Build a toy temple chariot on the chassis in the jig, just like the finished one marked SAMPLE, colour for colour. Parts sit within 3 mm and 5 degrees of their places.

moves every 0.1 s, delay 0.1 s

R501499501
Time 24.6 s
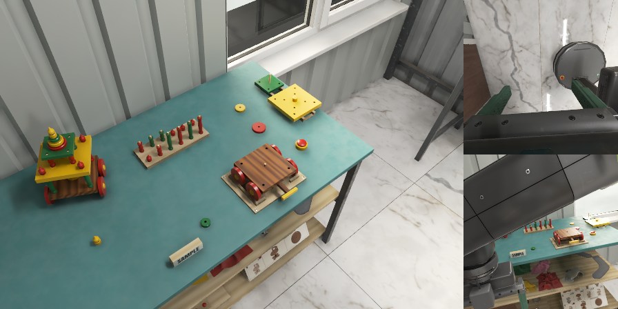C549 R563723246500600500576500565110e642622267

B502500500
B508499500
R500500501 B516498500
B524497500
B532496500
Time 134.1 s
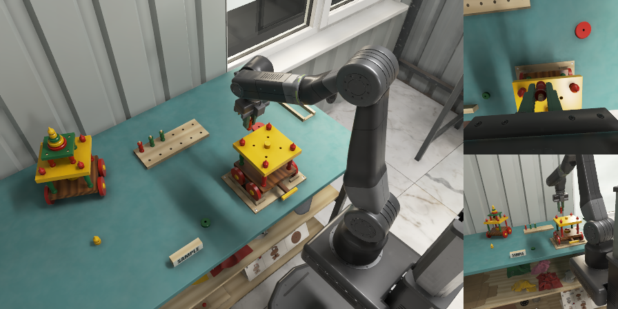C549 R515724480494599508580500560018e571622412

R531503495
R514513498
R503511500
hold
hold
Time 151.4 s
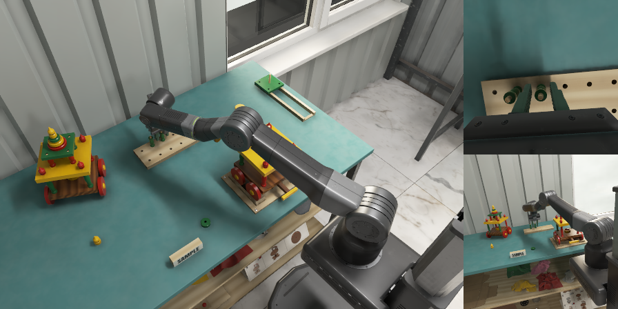C549 R429774514485597520580500560033e506693444

hold
hold
hold
hold
hold
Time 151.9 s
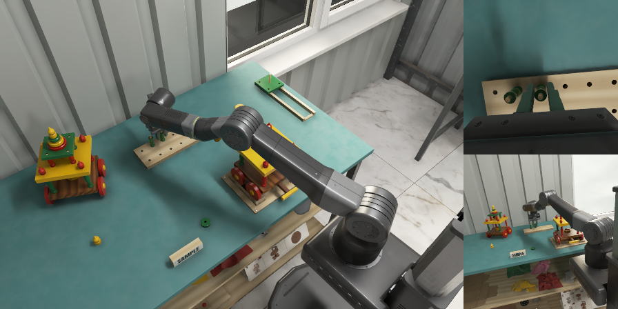C549 R428774514484597520580501560018e506692444

R501498499
R501492499
R502484499
R510477492
R520472482
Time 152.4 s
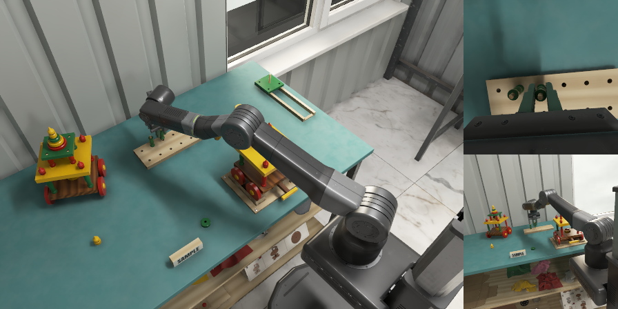C549 R429770513484597520580501560018e506691444

R528470472
R534474466
R537476464
R538476464
R538476464
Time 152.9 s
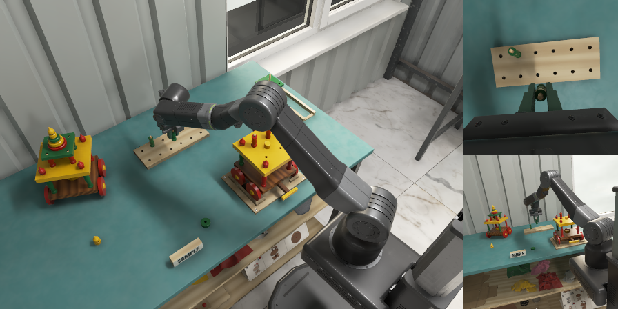C549 R445756497484596521580501560018e518662433

R538475466
R540475468
R541475469
R542475471
R544475473
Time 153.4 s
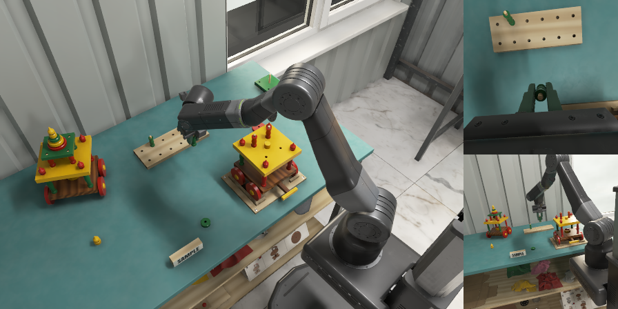C549 R466743479484596521580501560018e536639420

R545476476
R546476478
R547475480
R548475482
R549475485
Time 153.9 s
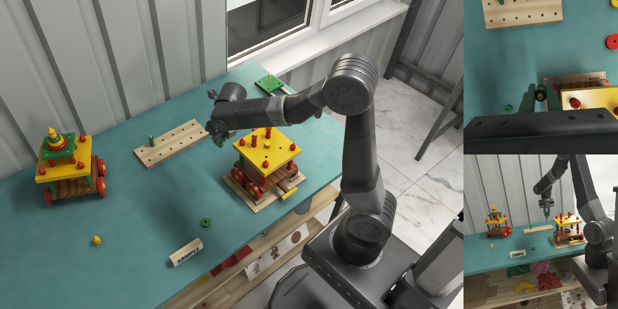C549 R493728465483596521580501560018e565622406

R550476486
R550477487
R549479487
R546495488
R540513489
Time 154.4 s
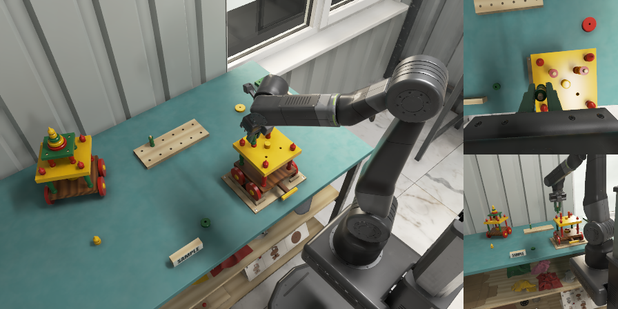C549 R517718458483596521580501560018e587618396

R524522494
R510522498
R502514500
R500505500
hold
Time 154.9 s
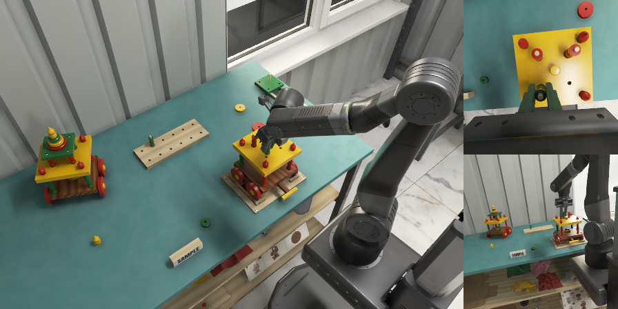C549 R526728456484597520580501560018e592617394

hold
R500504500
R499508500
R499509500
R500508500
R501508500
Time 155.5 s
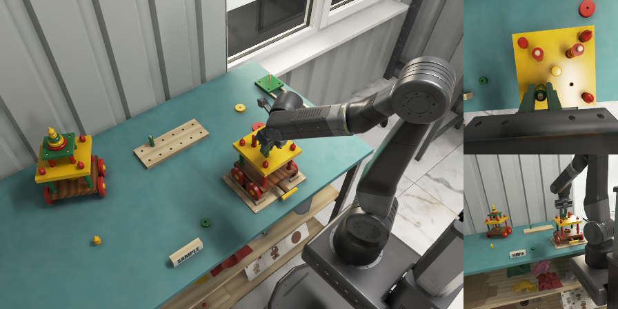C549 R525730456484597520580501560018e590617395

R500507500
hold
hold
hold
R501500500500500499512
hold
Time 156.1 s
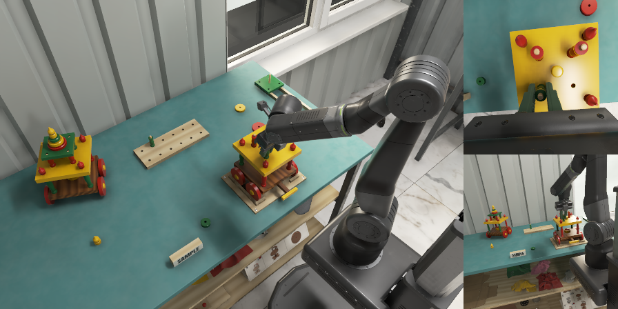C549 R526733456484597520580501560018e588618396

R500500500500500500500
hold
hold
hold
R500495500
R500487500
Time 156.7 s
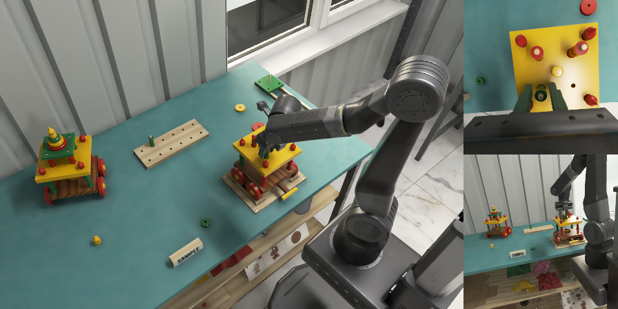C549 R526733456485597520580500560030e588618396

R501474500
R501461500
R490463503501500500503
R473481508
R459500513501500501500
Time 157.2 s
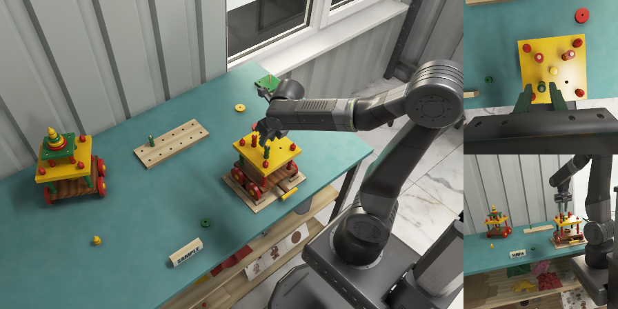C549 R523717457484596521580500560030e592617394

R453512516
R453517516
R452518515501500501500
R453518515
R454518515501500501500
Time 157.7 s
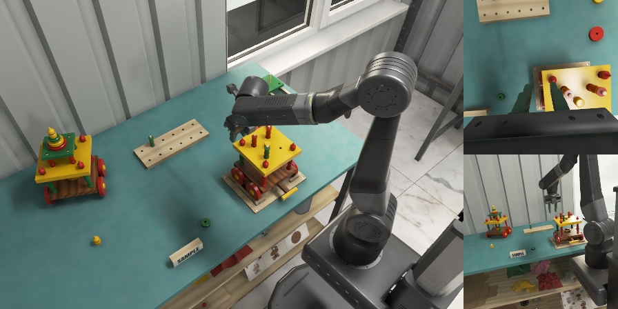C549 R500724465484596522580500560033e573620403

R454518517
R455518518501500502500
R455518518
R456517519501500501500
R456517521502500501500
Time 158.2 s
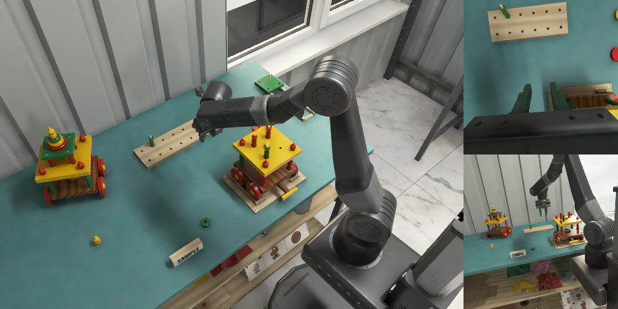C549 R475734474483596523580500560033e549630414

R457518522
R457518522501499502500
R458517523
R459517525501500502500
R459517526
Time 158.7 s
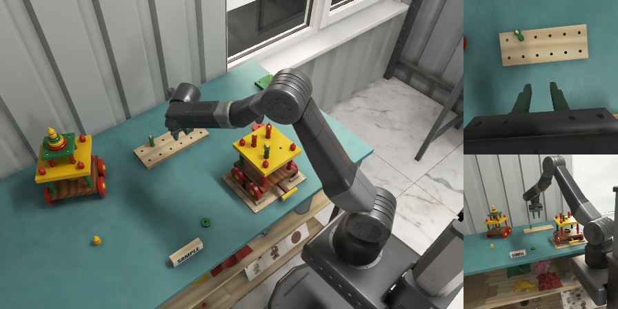C549 R451744486482595525580500560033e528646423

R460517526501500501500
R460517526502500501500
R460517526
R460517526
R469517521501500502500
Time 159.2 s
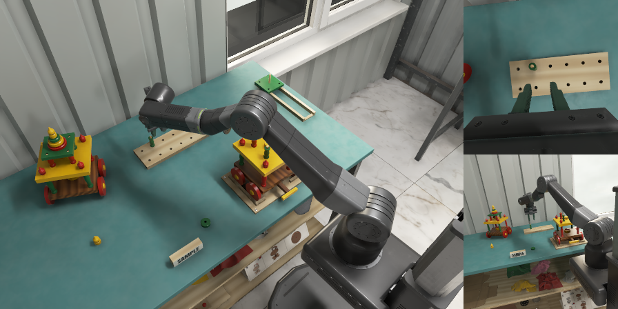C549 R428754501481594527580499560033e511671433

R484517512
R495511504
R499505501
hold
hold
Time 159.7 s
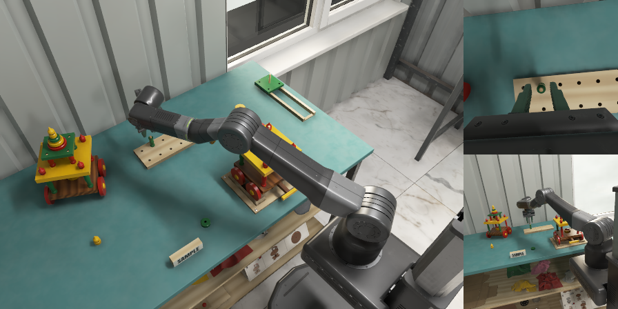C549 R419761507480594527580500560033e504688437

hold
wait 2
R502498499
hold
R502498500
hold
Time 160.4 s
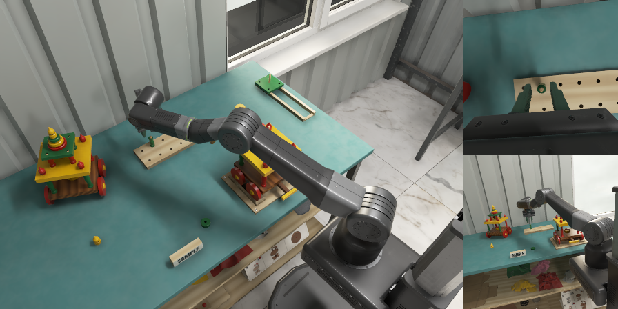C549 R419761507479594527580500560033e504687437

hold
R502504500
R502511499
R501520499
R501525500
R502523500
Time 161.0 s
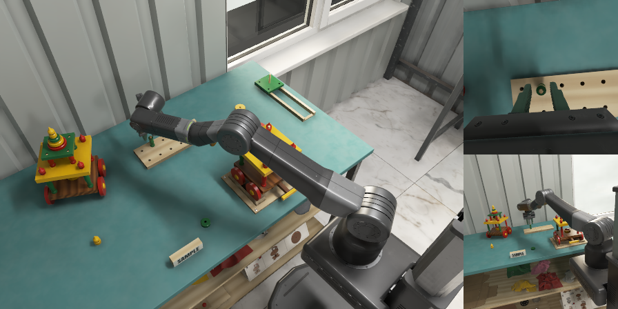C549 R419768507479594527580500560033e504689437

R502515500
hold
R501501500
hold
R501499500500500500477
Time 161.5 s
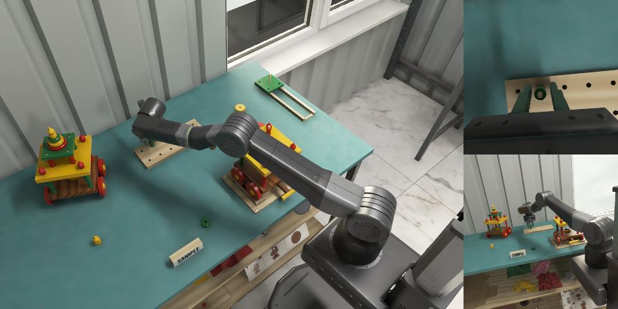C549 R419774507479594527580500560033e503692438

hold
hold
hold
hold
hold
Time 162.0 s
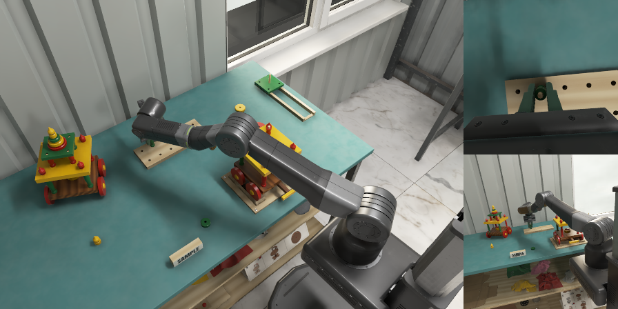C549 R419774507480594527580500560018e502693438

R502495499
R502488499
R507480499
R519475498
R532472498
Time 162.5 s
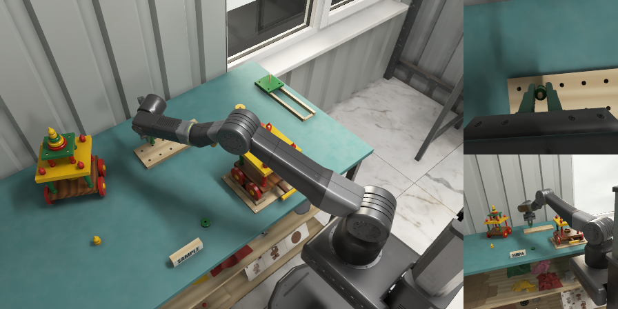C549 R421768507479594528580500560018e504689437

R543473496
R549476496
R550477496
R550477495
R550477495
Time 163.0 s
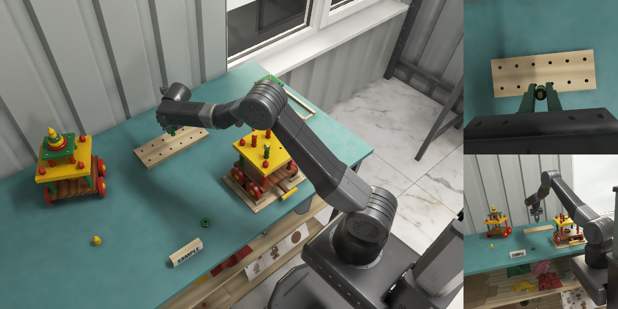C549 R444755504479594528580500560018e519662435

R550477495
R549477493
R549476491
R548476489
R548477487
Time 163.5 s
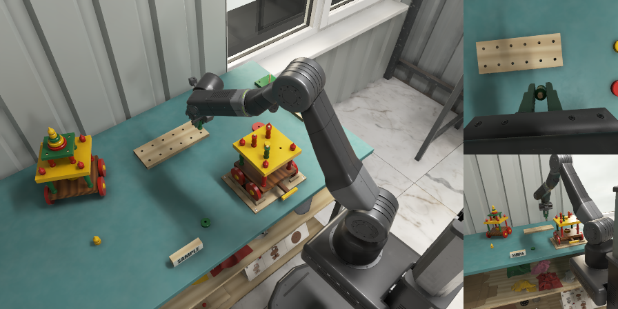C549 R471742500479594528580500560018e538641429

R547477486
R546476484
R546476482
R545477480
R544477478
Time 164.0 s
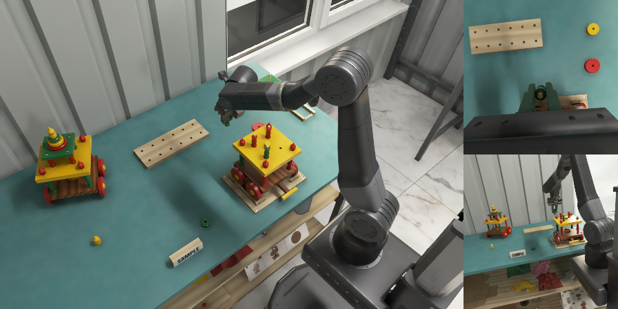C549 R498729490479594528580500560018e563625416

R544477477
R543477475
R542477474
R542477474
R542481473
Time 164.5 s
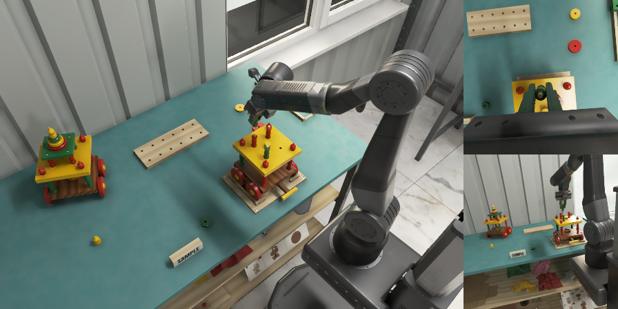C549 R521716477479594528580500560018e587618399

R543487473
R538503477
R528525483
R515535490
R506529496
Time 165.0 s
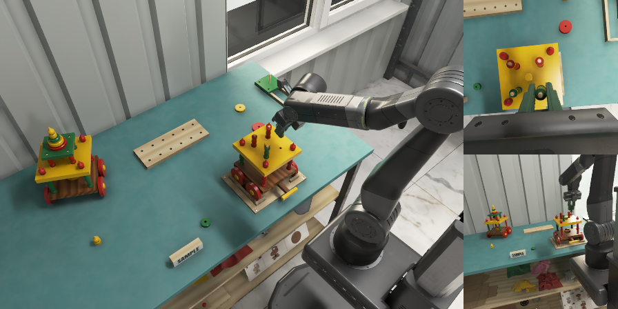C549 R538721466479594528580500560018e600617388

R501518499
hold
R500501500
hold
hold
hold
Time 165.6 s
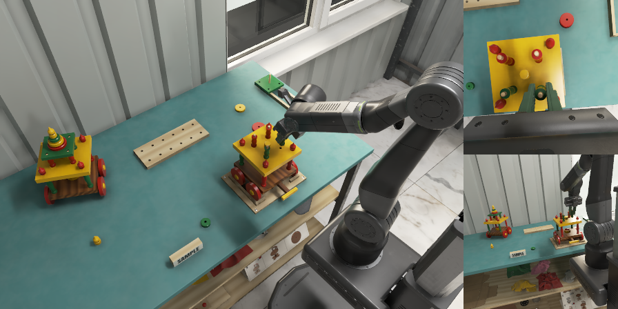C549 R539727466479594527580500560018e597617391

hold
R499500500
hold
R499500500
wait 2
R500505501
R499510501
R499510501
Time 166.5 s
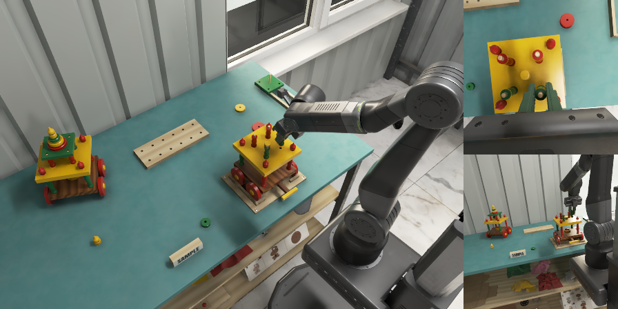C549 R538728466479594528580500560018e596617392

R500508500
R501507499
R501508500
hold
R500501500
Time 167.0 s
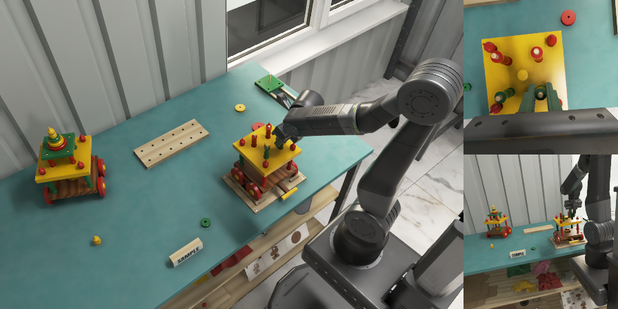C549 R538733466479594528580500560018e593617394

hold
hold
R500501500500499500512
hold
hold
hold
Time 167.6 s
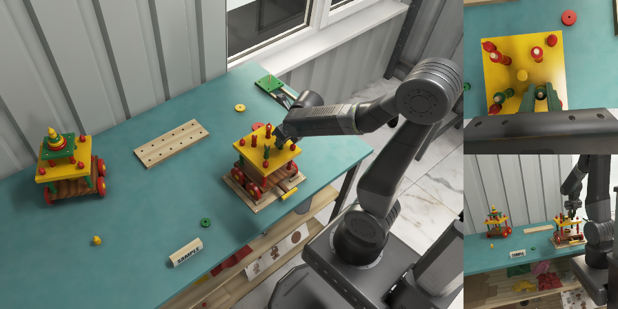C549 R538733466479594528580500560019e593617394

hold
hold
R500494500
R500485500
R500474503500501500496
R500464509500502500500
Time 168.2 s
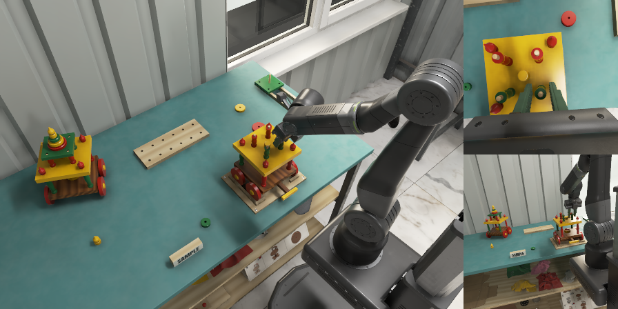C549 R538730466479594527580500560030e594617393

R501471522500502500500
R501493539500503500500
R500511552500503499500
R500516555500503499500
R501516554500504500500
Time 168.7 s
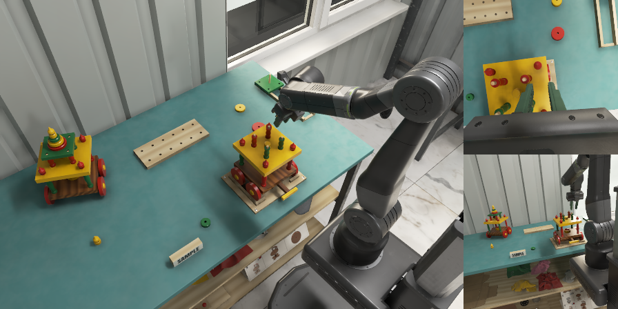C549 R538722482481594528582500557026e590618398

R502515554501504500500
R502515554501503500500
R501515554501503500500
R501515554501504500500
R501515553501504500500
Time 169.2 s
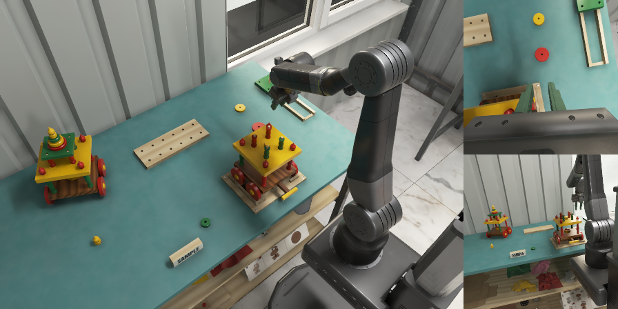C549 R539730511482594529586500552026e576623422

R501514553501503500500
R501514553501503500500
R501515553500504500500
R501515553500503500500
R502514553501503500500
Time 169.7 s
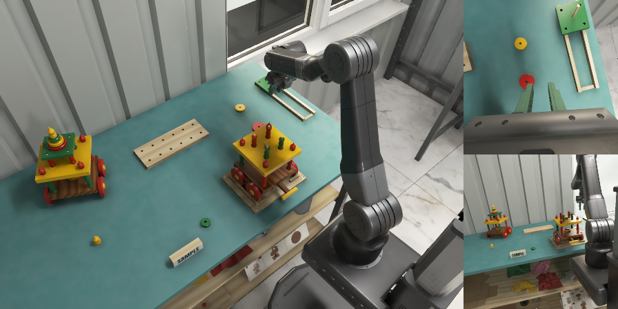C549 R540739541485594530589500546026e569635446

R502513552501503500500
R501514552501504500500
R501514553501504500500
R501514553501503500500
R501514553501503500500
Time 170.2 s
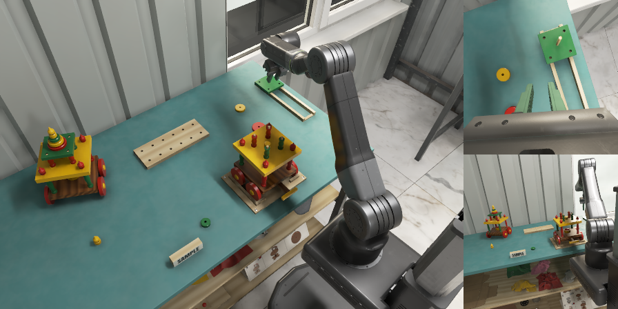C549 R541747570487594531592500540026e565654468

R501513551501503500500
R500512547501503501500
R500513540501503501500
R501515526501502500500
R500514512
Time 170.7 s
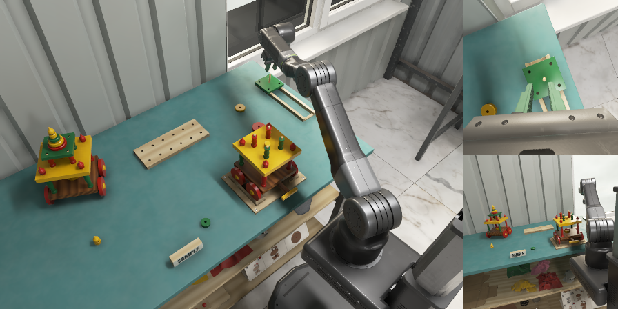C549 R542755597488594531594500535026e563685487

R499507503
hold
hold
hold
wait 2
R500497498
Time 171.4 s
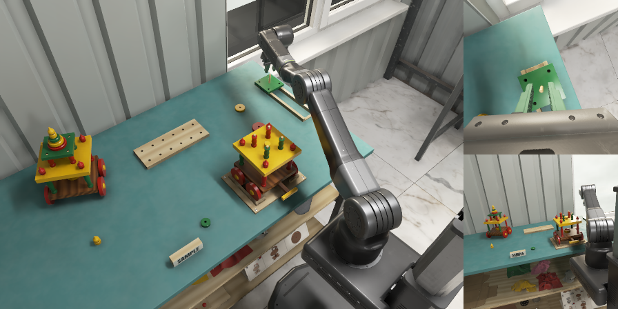C549 R542759600488594532594500535026e562692490

hold
R500498498
hold
hold
R500506498
R500514498
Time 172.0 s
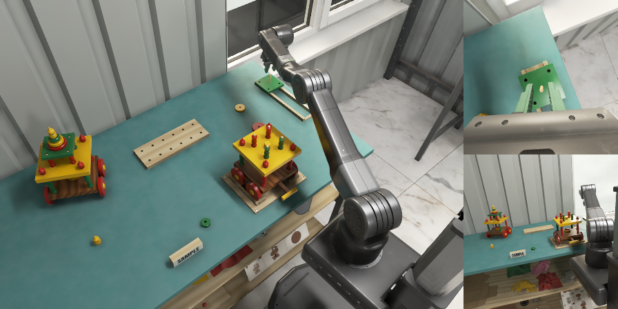C549 R542759600488594532594500535026e562692490

R500523499
R500528499
R500525499
R500517499
R500508498
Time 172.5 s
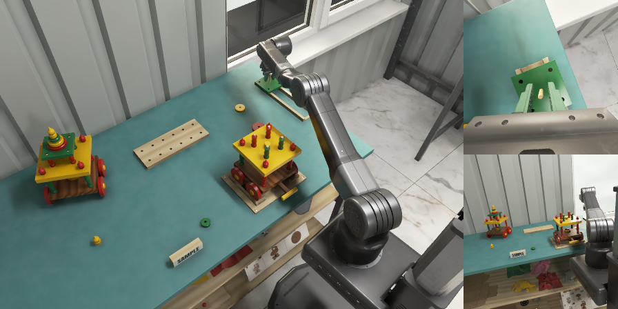C549 R542772600488594532594500535026e562697491

R500502498
hold
R500498499500500500474
hold
hold
